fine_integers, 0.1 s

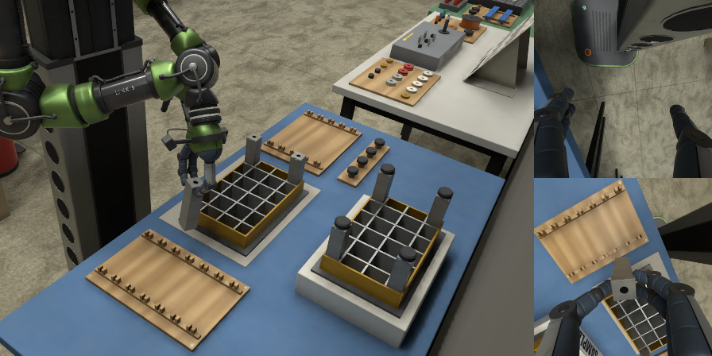R 315 -29 187, -12 -10 -99, -97 23 9, 24, tips 0 -20 144, 12 21 146, -12 21 146. L -49 224 78, -10 0 -99, -99 5 10, 126, tips 0 75 145, 12 -74 147, -12 -74 147. Base. Camera 931 -564 822, -50 63 -60, 73 68 9
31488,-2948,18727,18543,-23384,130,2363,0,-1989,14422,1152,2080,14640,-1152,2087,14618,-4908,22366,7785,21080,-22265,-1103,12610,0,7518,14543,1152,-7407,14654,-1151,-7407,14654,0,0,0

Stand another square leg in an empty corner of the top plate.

27992,1715,18768,20860,-21049,-5,902,0,607,13207,1151,-74,13795,-1152,35,13827,-4888,22355,7786,21082,-22268,-1086,12610,0,7519,14542,1151,-7410,14652,-1152,-7410,14652,1,3,0
